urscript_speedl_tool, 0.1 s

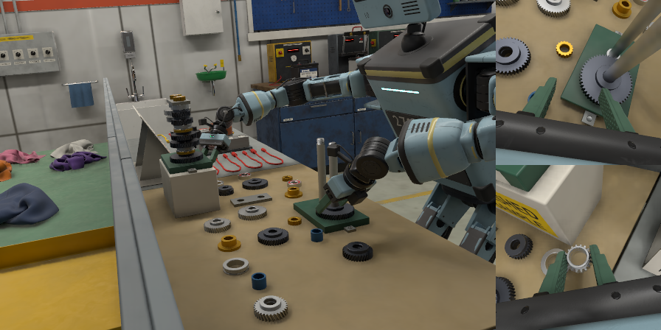R -190 402 1544, -38 71 -59, -84 -1 54, 34. L 178 401 1041, -37 71 61, 85 0 52, 62. Base. Camera 475, -2 26 97, 100 8 0

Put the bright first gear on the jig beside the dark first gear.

speedl(in_tool([0.057, -0.210, -0.073, 0.21, 0.00, -0.24]), a=5) # right
rq_move(204) # right
speedl(in_tool([-0.016, -0.145, -0.005, 0.44, 0.00, -0.46]), a=5) # left
rq_move(110) # left
set_base([0.000, 0.000, 0.00])
